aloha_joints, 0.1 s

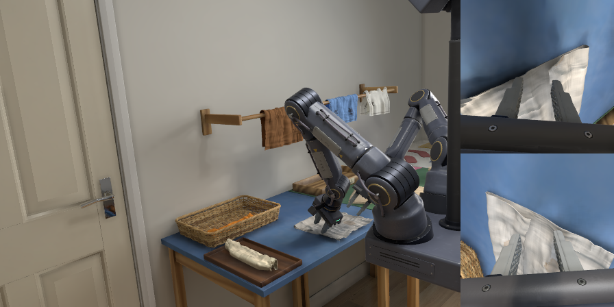R joints 39 51 35 135 29 -36 19, 416 -154 40, 52 25 -81, -80 -17 -57, 40. L joints -7 50 6 134 23 -37 58, 413 73 41, 53 -22 -82, 81 -17 57, 35. Torso joints 524. Base. Camera -476 1191 631, 76 -62 -20, -64 -76 -9
[-0.122, 0.872, 0.098, 2.335, 0.400, -0.652, 1.005, 0.32, 0.685, 0.882, 0.607, 2.361, 0.502, -0.637, 0.323, 0.36, 0.524, 0.000, 0.000, 0.000]

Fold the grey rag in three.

[-0.227, 0.826, 0.023, 2.328, 0.471, -0.531, 0.877, 0.37, 0.552, 0.801, 0.520, 2.357, 0.626, -0.565, 0.202, 0.36, 0.524, 0.000, 0.000, 0.000]
